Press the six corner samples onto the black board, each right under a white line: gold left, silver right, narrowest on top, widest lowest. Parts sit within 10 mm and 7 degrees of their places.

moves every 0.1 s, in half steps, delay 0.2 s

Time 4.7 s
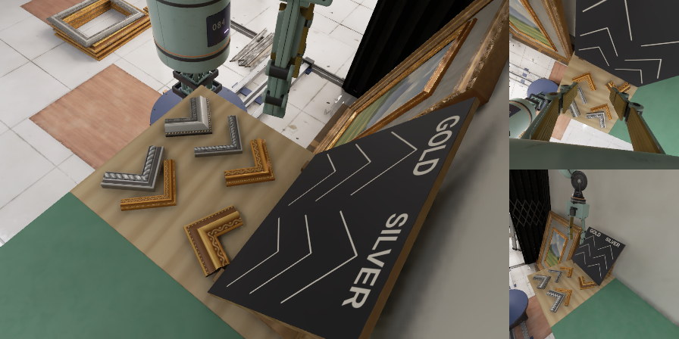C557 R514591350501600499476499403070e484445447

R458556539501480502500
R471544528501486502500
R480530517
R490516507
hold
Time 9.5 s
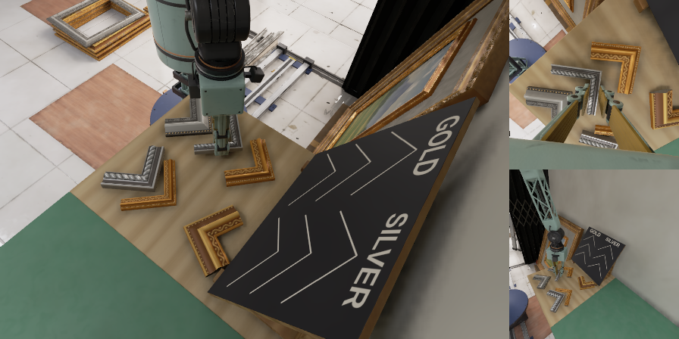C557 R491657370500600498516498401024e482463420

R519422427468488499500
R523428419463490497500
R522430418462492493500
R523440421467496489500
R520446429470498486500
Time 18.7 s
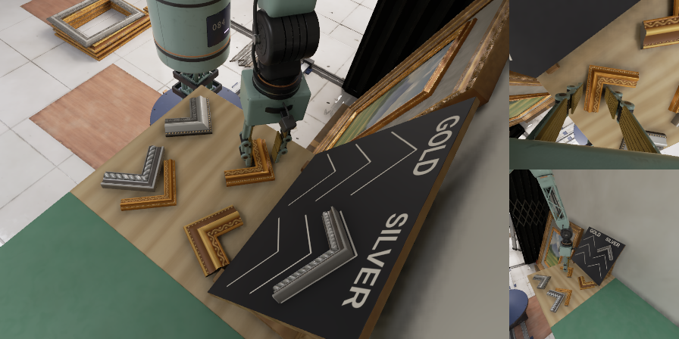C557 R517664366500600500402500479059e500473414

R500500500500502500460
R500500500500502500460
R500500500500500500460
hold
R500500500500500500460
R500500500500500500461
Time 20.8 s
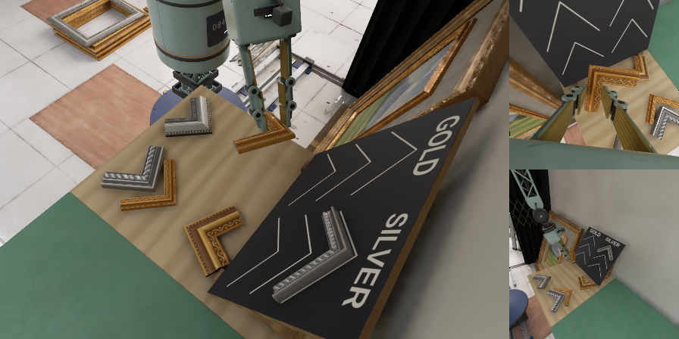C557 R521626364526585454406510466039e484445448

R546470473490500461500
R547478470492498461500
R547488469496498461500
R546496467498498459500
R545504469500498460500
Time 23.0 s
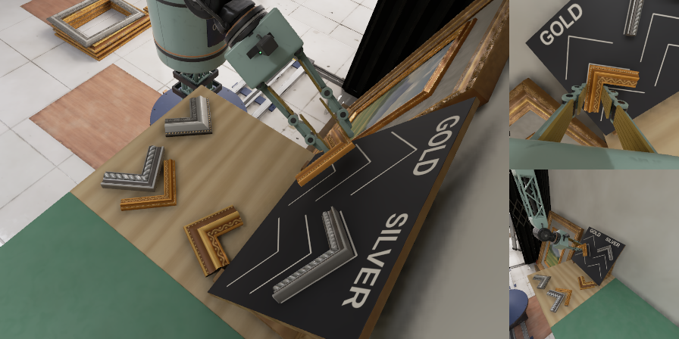C557 R546620348570550449429561464039e482463420

R522514485
R515512489
R512510492
R508504493
R508504493
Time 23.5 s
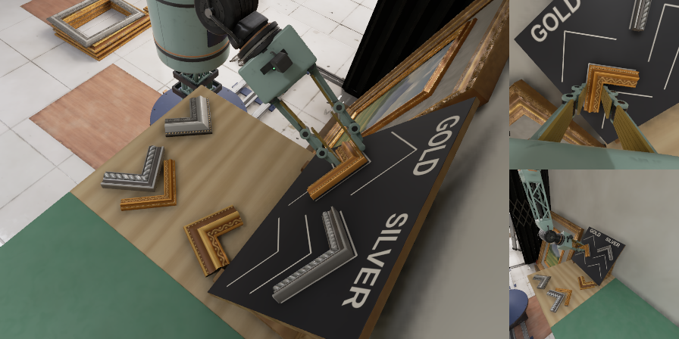C557 R552624344570550449429561464039e486467417

R506504494
hold
hold
R505504496
R503502497500500500512
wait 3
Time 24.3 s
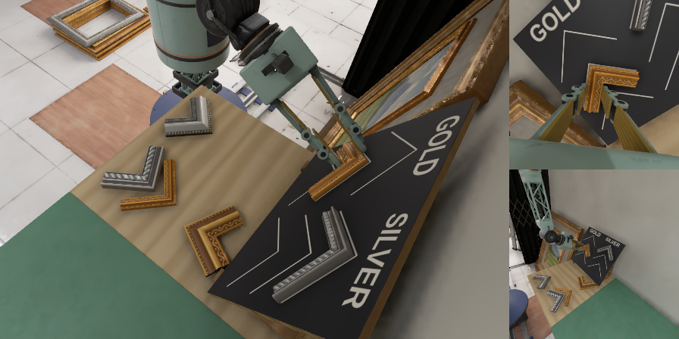C557 R553624343570550449429561464048e487467416

hold
hold
R483488514
R464476526500502500523
R444464535506506505500
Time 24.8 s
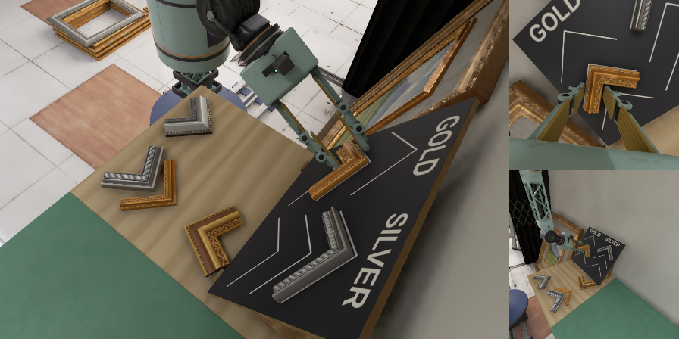C557 R552624344570550449429561464051e486467417

R436468535512510513500
R431474528517518520500
R430486516518524524500
R434502502520526525500
R432512492522528524500
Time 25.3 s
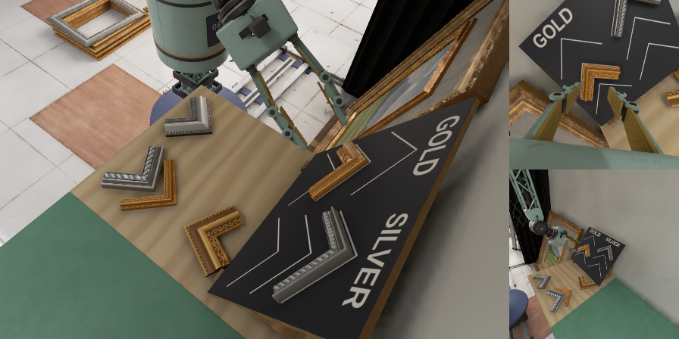C557 R535616352557562446419555479074e479452435

R436520483522530524500
R440528475522532522500
R445532471524534522500
R448534468523536520500
R454534466524536517500
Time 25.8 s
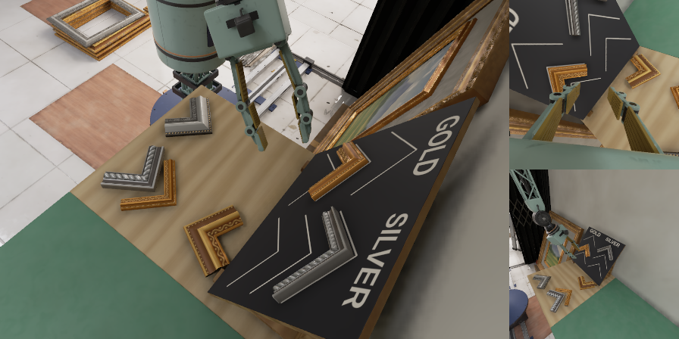C557 R518622347530581450409541511074e481448441

R455534464524536516500
R456534459525538513500
R457532457528540510500
R458532453530542507500
R461540456529542506500
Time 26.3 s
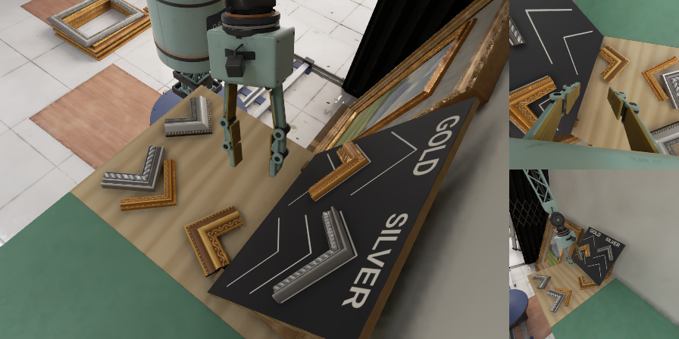C557 R506633337504594467418522552074e485455431

R465544461528542502500
R466542460527542500500
R471542461526538496500
R476540464523534493500
R478536469515524493500
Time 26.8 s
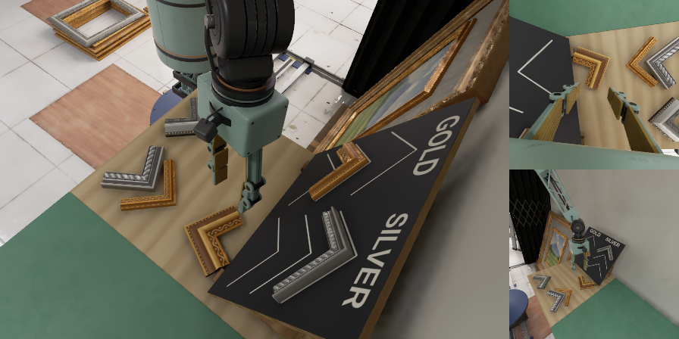C557 R498643327497600492441505581074e484471412

R481530474507512496500
R491518484502504499500
hold
hold
hold
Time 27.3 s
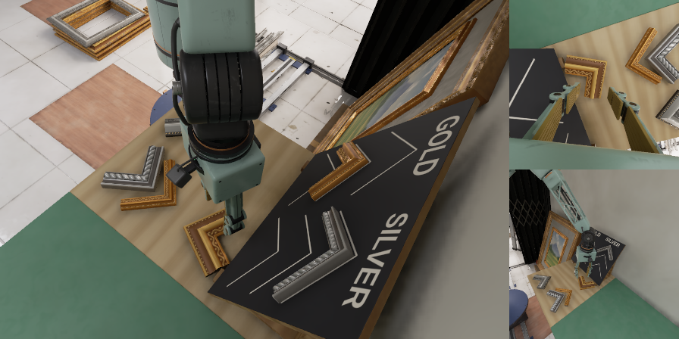C557 R494650322500600501451499587074e481481402

R497520497498496501500
R494540494498492501500
R494554494500494500500
R497552497500496500500
R499542498
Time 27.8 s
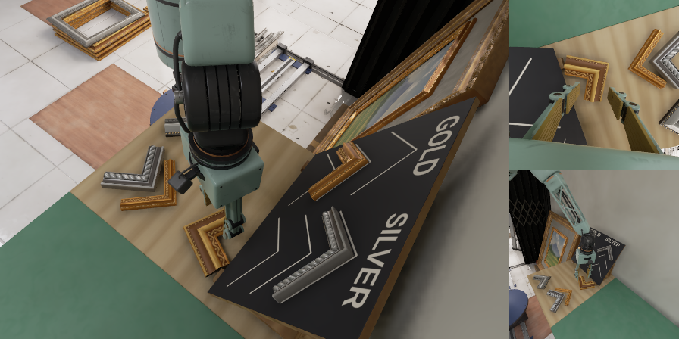C557 R493658321500600501448499585074e481485399

R500528500
R501512502
R500504500
hold
hold
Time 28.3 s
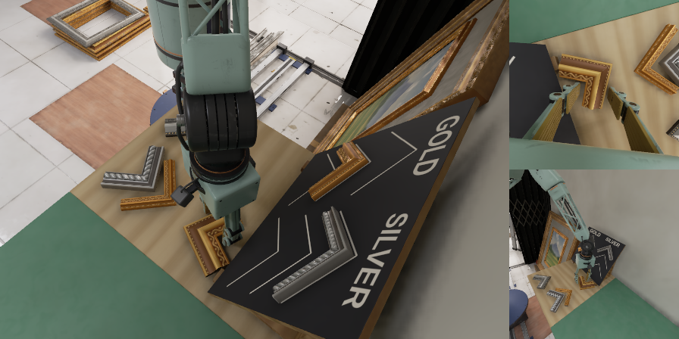C557 R493663321499600500447500585074e482488396

R500500500499500498460
R500500500500500500460
R500500500500500500460
R502500499500500500460
R500498500500500500460
R501500496500498500490
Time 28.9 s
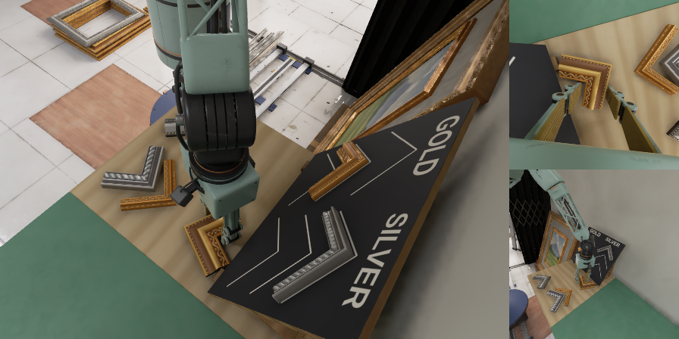C557 R493664321500600500447499585057e481488396

R492494502498498501490
R478484515496496499490
R469472529492482502500
R472470532487460506500
R484472530484446509500
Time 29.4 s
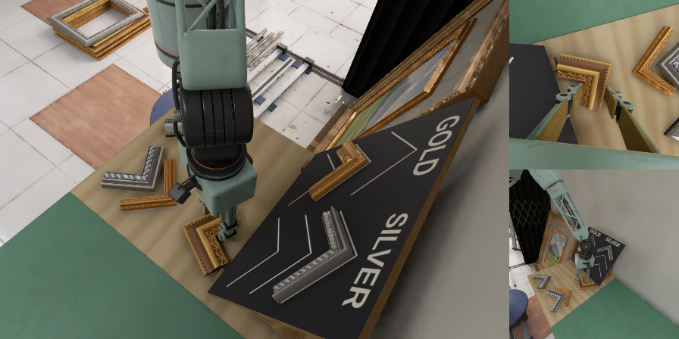C557 R490661323500600498445501583055e479483399

R493472530483440512500
R501472529483438512500
R509472529481436512500
R513474527482438510500
R517474526483438507500
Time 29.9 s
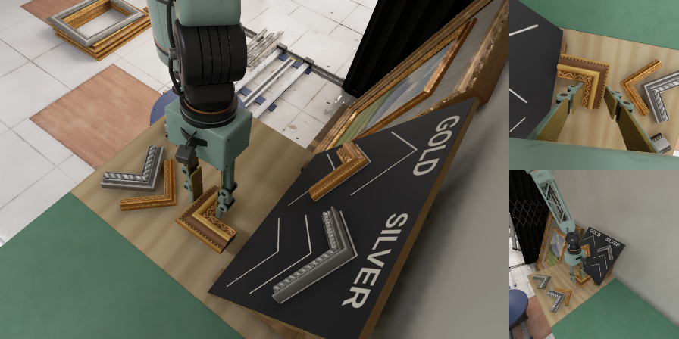C557 R487654331497598480410506543055e479470412

R519476526483438507500
R520478525481440506500
R524480524479440507500
R529482526478440505500
R536484527478440503500
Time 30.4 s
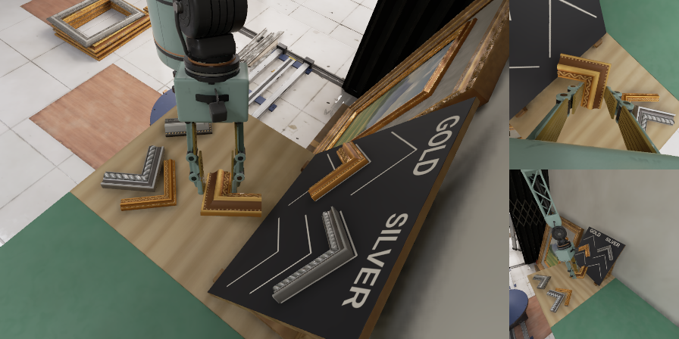C557 R492646338508592462402500480055e477462421

R535484525478442503500
R538486520477444501500
R538486515475444500500
R538486515473446500500
R540490513472446498500
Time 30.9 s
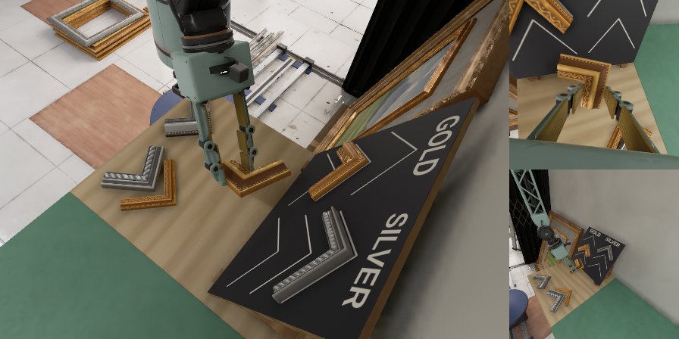C557 R501642343525584452423488438055e474460423

R541492510470448497500
R540494508470450497500
R543496503467452496500
R544500501465456494500
R542506495464458492500
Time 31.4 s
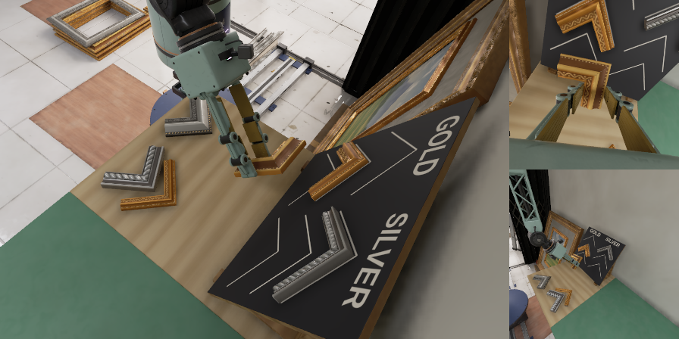C557 R512639346548570448459466416055e469465416

R541510491464462492500
R536514489470470493500
R533516485479480494500
R523514486488488495500
hold
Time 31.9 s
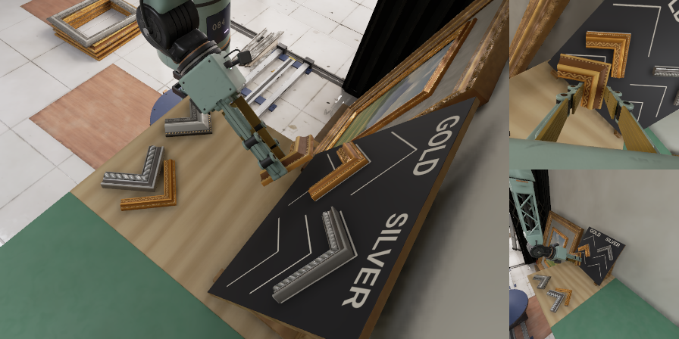C557 R522640344567553448484442420055e465479402

R502502499
hold
hold
hold
R513508489
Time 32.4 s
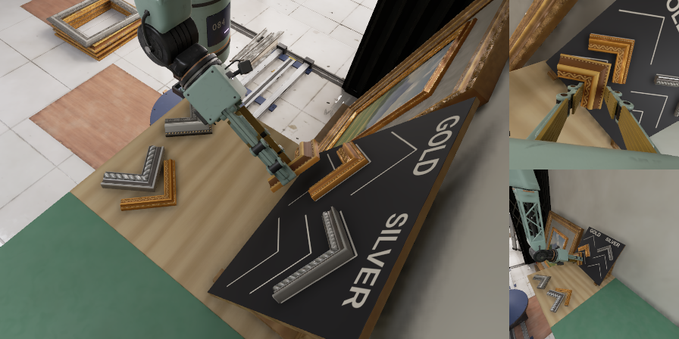C557 R525642343570550449486439422055e465482399

R528516481
R531520480
R522514485498500501500
R515510489
R512508490
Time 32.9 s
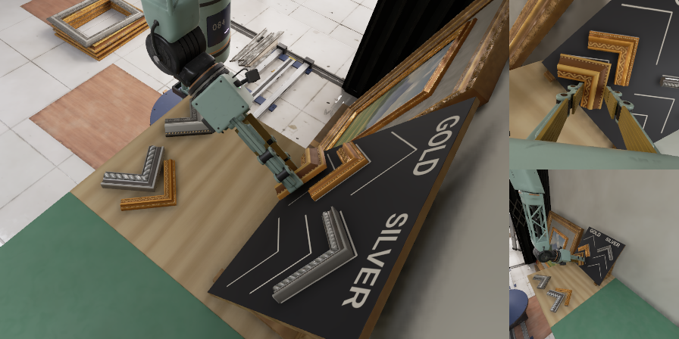C557 R530645340570550449487439422055e470486397

R508506493
R509506495
hold
hold
R503504497
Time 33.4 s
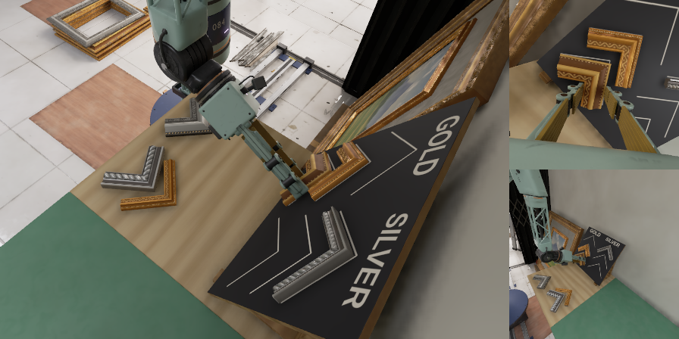C557 R532646338570550448486439422055e472487396

R502502499500498500512
hold
hold
hold
hold
hold
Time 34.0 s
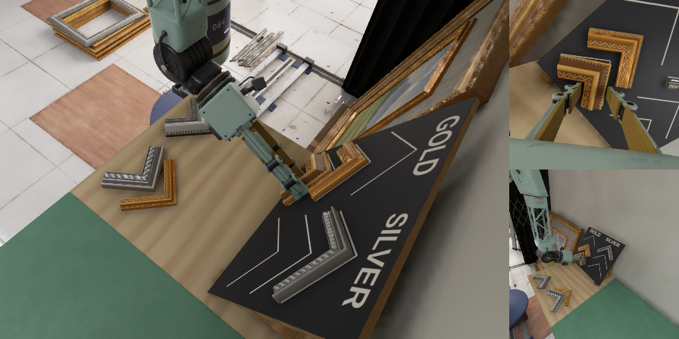C557 R532647338570550449487439422067e472487395

hold
R481486512
R462474527501502502505
R444464541500502513500
R442466543499500523500
R442470543502500533500
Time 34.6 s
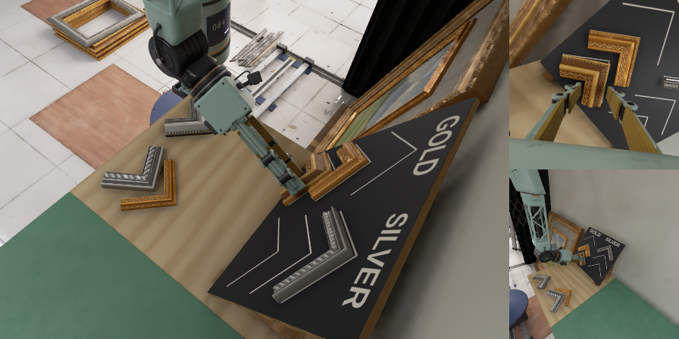C557 R527643342569551448487439422068e467481401

R445480538504500539500
R449488539504500541500
R446490540505500542500
R444494541508500544500
R442496543509500543500
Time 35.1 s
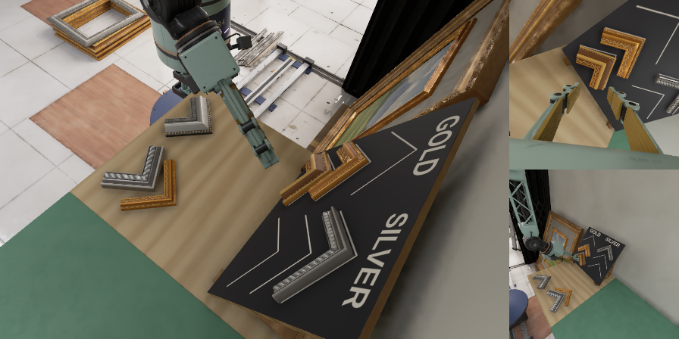C557 R510637354549571449508438422072e468461421

R439502545513500542500
R437506547517502541500
R433510548521504540500
R435512548523504535500
R451510537520504525500
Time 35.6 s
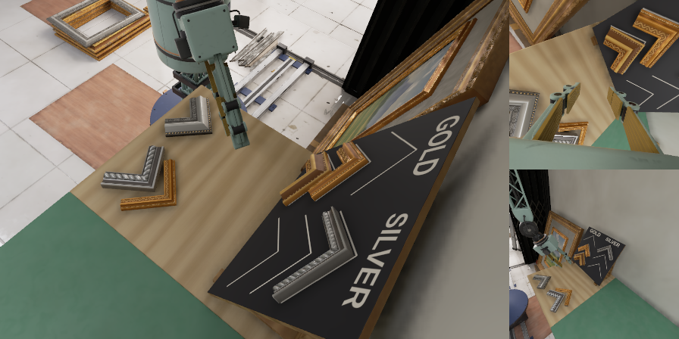C557 R495637365524587456526451417072e471450436

R467508523516504516500
R476508518514504512500
R478506515512504511500
R477506514511504509500
R475506514511504509500
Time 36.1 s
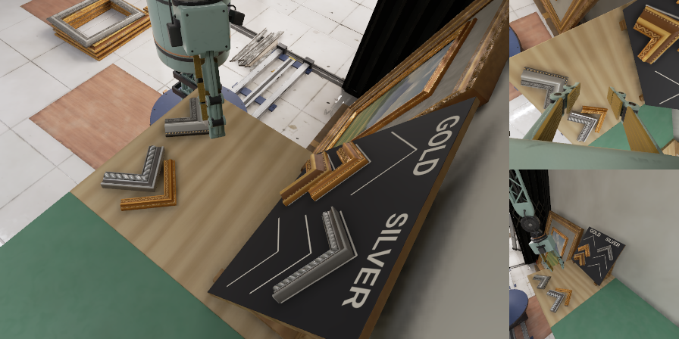C557 R485640373508595469530468410072e473449439

R475506514511504507500
R478506515512504505500
R480506515511504503500
R481506514511504501500
R479508513511506503500
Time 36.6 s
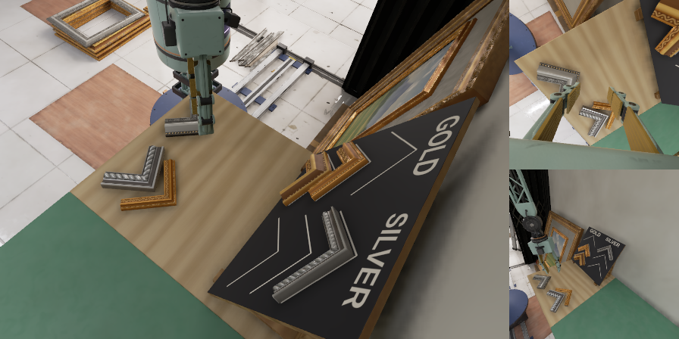C557 R479642377501598478529478407072e472449438

R480508515511506503500
R478510515513506502500
R462516527519510500500
R452526534523516499500
R454528533518514498500
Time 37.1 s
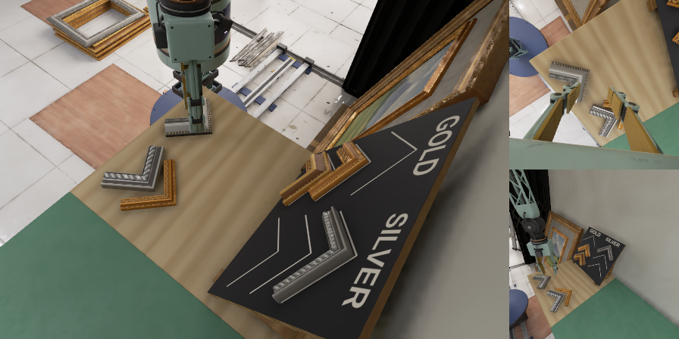C557 R472645383499600491522491403072e468451434

R465520528510508499500
R482510516
R495504506
hold
hold
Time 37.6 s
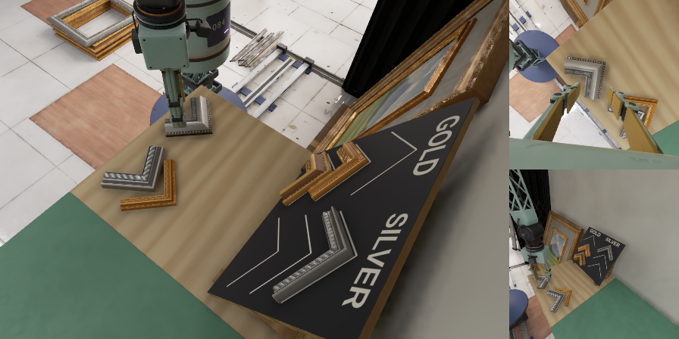C557 R464650388501600499516499401072e463454430

R498520501
R496540501
R498554501
R501550502500498500500
R500542500
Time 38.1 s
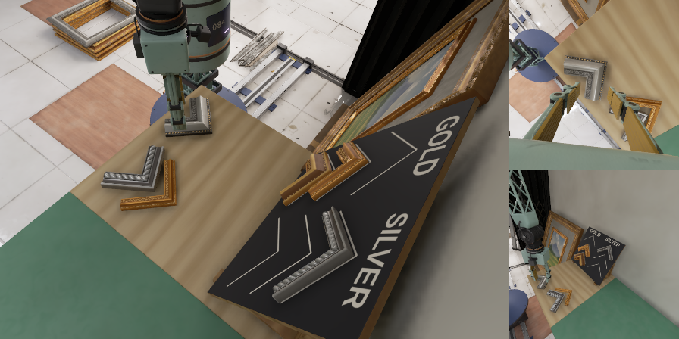C557 R464655388500600500516500401072e463459423

R498528501
R500512500
hold
hold
hold
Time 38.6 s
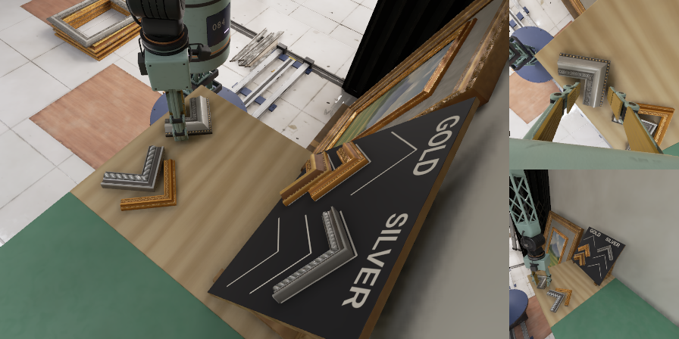C557 R464663389500600500517500401072e463464417

R500500500500500500460
R500500500500500500460
R500500500500500500460
R500500500500500500460
R500500500500500500460
R500500500500500500490
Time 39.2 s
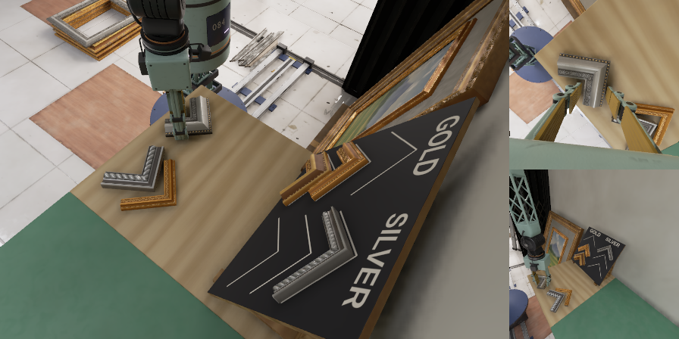C557 R464663389500600500517500401054e463464417

R500488500498500501490
R500466500492498500490
R502444493484494501500
R506434479475488501500
R511434461471486501500
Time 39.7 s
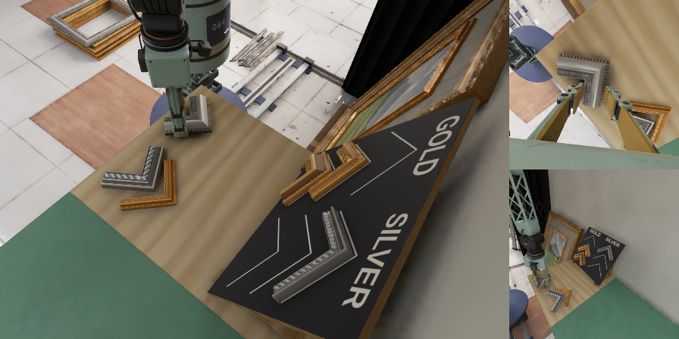C557 R464659388500600496518496402053e463458424

R517440442468486498500
R523450428467488494500
R530462415465490488500
R531468406467492481500
R535476399469496474500
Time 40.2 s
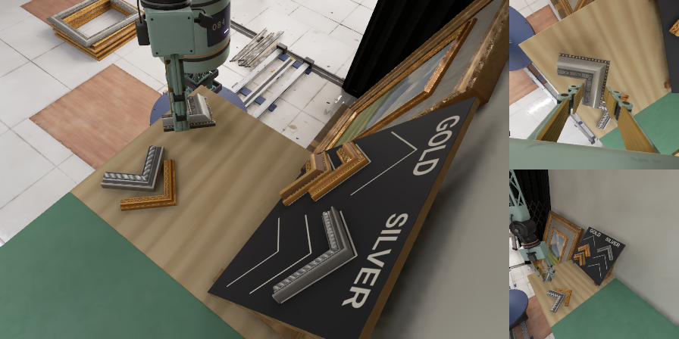C557 R468643374504595469529469409053e463450436

R536484394471498469500
R534490395474500464500
R533494397477500461500
R531498400483500459500
R531502404487498458500
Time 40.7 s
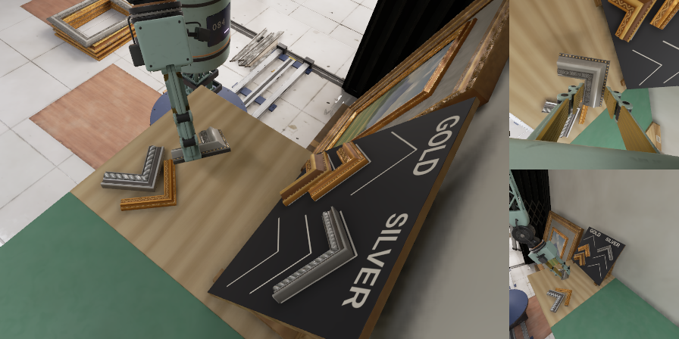C557 R477638347525581448519443420053e456458425

R529506407491498459500
R530506409493498458500
R530508409498496459500
R529510411500494460500
R529514413503492461500
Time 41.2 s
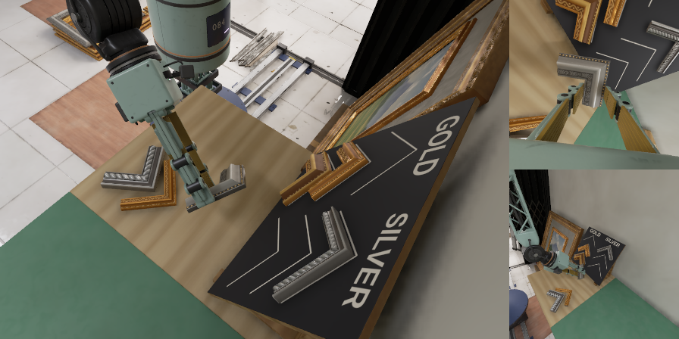C557 R486638322552564443498435424053e446474407

R528514422501492470500
R523514440500496481500
R515512462
R507508481
R500504494497502499500
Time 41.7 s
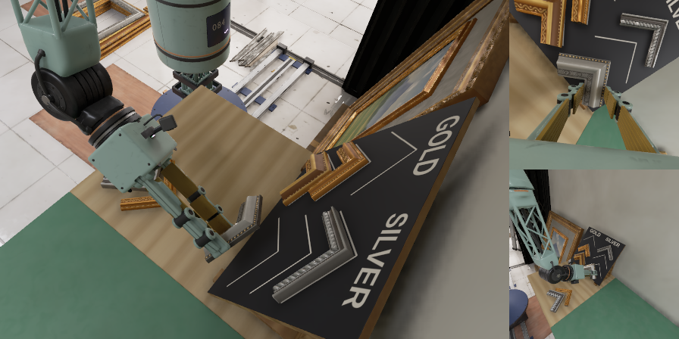C557 R494641303570551450488440421053e442491394

hold
hold
hold
R512510490
R525520480
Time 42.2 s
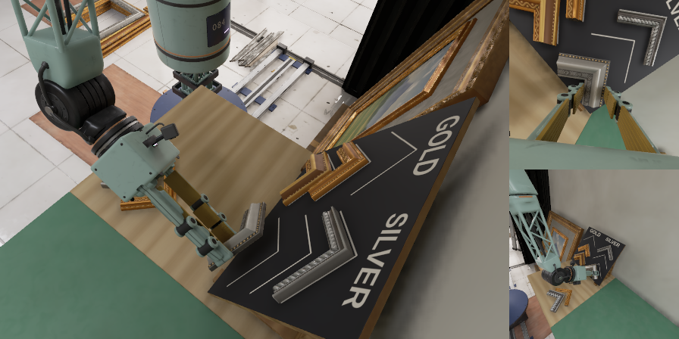C557 R494642301570550449487439422053e442492393

R528522476
R522516485
R515512489
R512510492
R508506493
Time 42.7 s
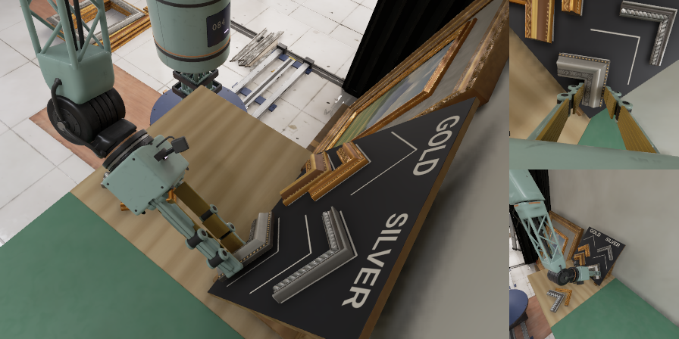C557 R500646297570550449487439422053e446497389

R508504493
hold
hold
R505504496
R503502497500500500512
hold
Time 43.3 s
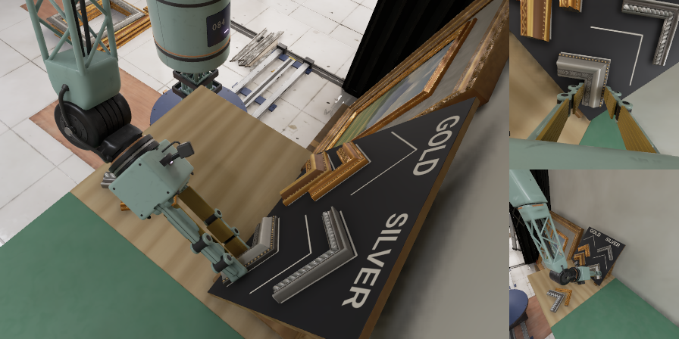C557 R501647296570550449487439422053e447497388

R504502499
hold
hold
hold
R481488512
R462474527501502502493
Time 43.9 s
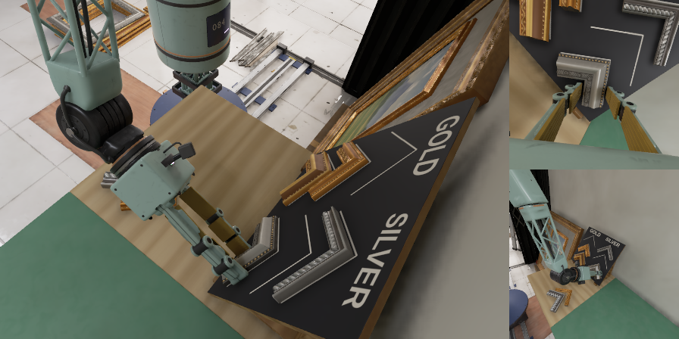C557 R501647296570550449487439422065e447498388

R445464538499506511500
R442466541500508521500
R447472540501510529500
R450480535503512535500
R454488533506512538500
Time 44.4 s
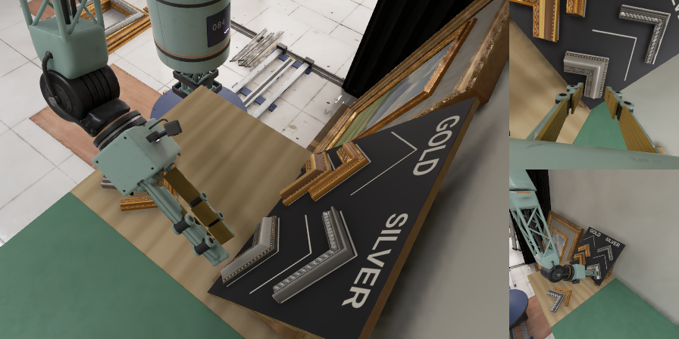C557 R490640304562555445489437423058e444483400

R452488534506512540500
R450492535508512539500
R447496538511510541500
R445498538513510540500
R444502541516510539500
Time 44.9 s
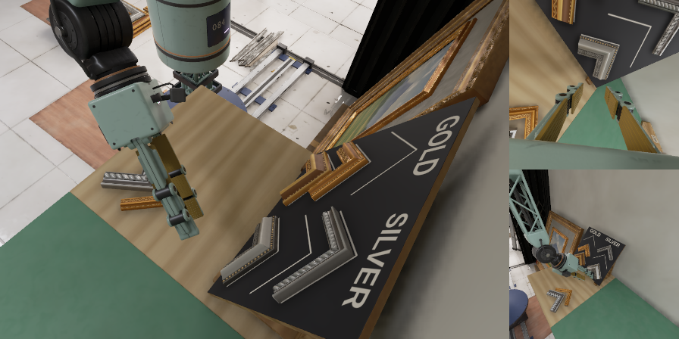C557 R476637313536573442501438422058e452467414

R440504542520510538500
R442508541522510535500
R461506529518508524500
R480506517512506513500
R487502506507504508500
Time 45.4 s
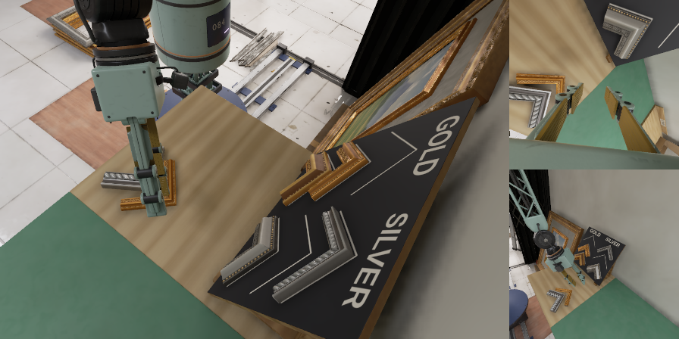C557 R461638324507587452512451414058e457460422

R487502506506502506500
R484500503504502507500
R485500505504502507500
R488502508506504506500
R492502509508502504500
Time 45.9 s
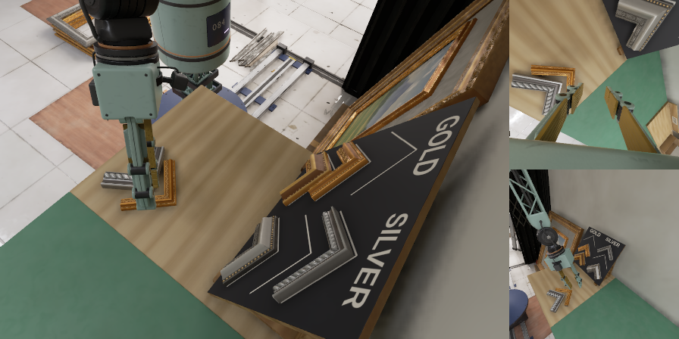C557 R457639327500590457513457410058e458460422

R492504509507502502500
R490502507507502502500
R488502508507502502500
R478504511510502505500
R460512525521506506500
